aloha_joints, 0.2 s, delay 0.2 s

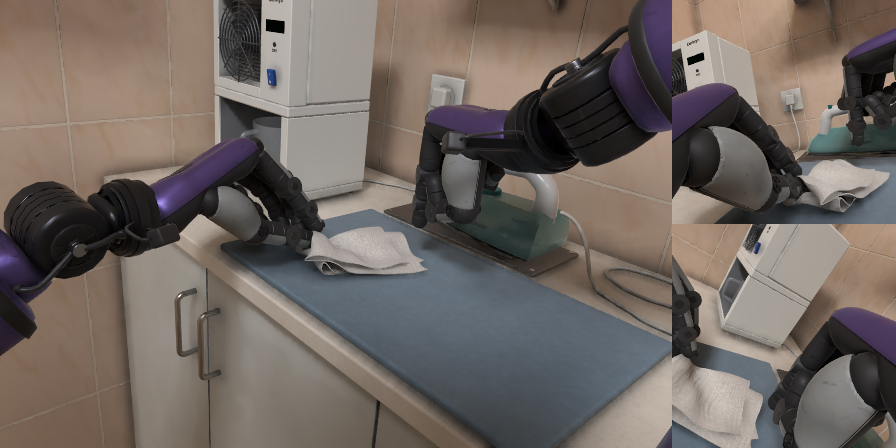R joints -46 138 29 101 1 -15 128, 949 -343 922, 36 21 -91, 88 26 41, 0, tips 37 77 141, 30 82 217, 11 76 130, -17 70 116, -39 68 105. L joints 41 1 -36 91 -165 32 -146, 925 -168 894, 44 -67 -60, -73 12 -67, 0, tips 25 -69 219, 37 -92 220, 7 -88 219, -22 -88 212, -48 -92 191. Torso joints 342. Camera 169 -255 1204, 93 5 -37, 8 -99 7
[0.723, 0.021, -0.637, 1.584, -2.884, 0.552, -2.551, 0.00, 0.025, -0.069, 0.219, 0.037, -0.092, 0.220, 0.007, -0.088, 0.219, -0.022, -0.088, 0.212, -0.048, -0.092, 0.191, -0.797, 2.416, 0.506, 1.771, 0.021, -0.256, 2.230, 0.00, 0.037, 0.077, 0.141, 0.030, 0.082, 0.217, 0.011, 0.076, 0.130, -0.017, 0.070, 0.116, -0.039, 0.068, 0.105, 0.342]

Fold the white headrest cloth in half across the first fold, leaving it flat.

[0.732, 0.020, -0.637, 1.577, -2.880, 0.552, -2.551, 0.15, 0.027, -0.055, 0.218, 0.037, -0.109, 0.219, 0.007, -0.108, 0.219, -0.022, -0.108, 0.213, -0.047, -0.110, 0.191, -0.798, 2.416, 0.506, 1.771, 0.020, -0.256, 2.230, 0.00, 0.037, 0.077, 0.140, 0.030, 0.083, 0.218, 0.010, 0.076, 0.130, -0.018, 0.071, 0.116, -0.039, 0.068, 0.105, 0.342]
